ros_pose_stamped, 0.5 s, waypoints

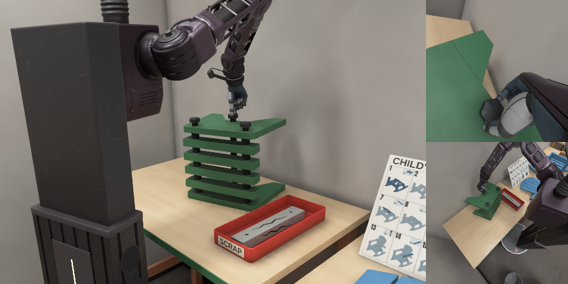R 525 -64 1045, -25 -6 -97, 93 24 -26, 19, tips 12 17 104, 12 61 105, 5 38 53, -8 34 48, -18 34 43. Base. Camera -625 -671 1290, 83 50 -26, 51 -86 -4
pose: {position: {x: 0.5254, y: -0.0638, z: 1.0448}, orientation: {x: -0.607, y: -0.784, z: 0.103, w: 0.082}}
gripper: {position: 0.0195}
thumb: {thumb_x: 0.0116, thumb_y: 0.0172, thumb_z: 0.1045}
index: {index_x: 0.0119, index_y: 0.0610, index_z: 0.1049}
middle: {middle_x: 0.0054, middle_y: 0.0376, middle_z: 0.0530}
ring: {ring_x: -0.0081, ring_y: 0.0344, ring_z: 0.0482}
little: {little_x: -0.0180, little_y: 0.0337, little_z: 0.0435}
base: {forward: 0.0000, left: 0.0000, turn_left: 0.000}

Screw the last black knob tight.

pose: {position: {x: 0.5254, y: -0.0657, z: 1.0448}, orientation: {x: -0.935, y: -0.328, z: 0.044, w: 0.123}}
gripper: {position: 0.0046}
thumb: {thumb_x: 0.0141, thumb_y: 0.0304, thumb_z: 0.1020}
index: {index_x: 0.0138, index_y: 0.0475, index_z: 0.1020}
ring: {ring_x: -0.0082, ring_y: 0.0345, ring_z: 0.0481}
little: {little_x: -0.0180, little_y: 0.0347, little_z: 0.0425}
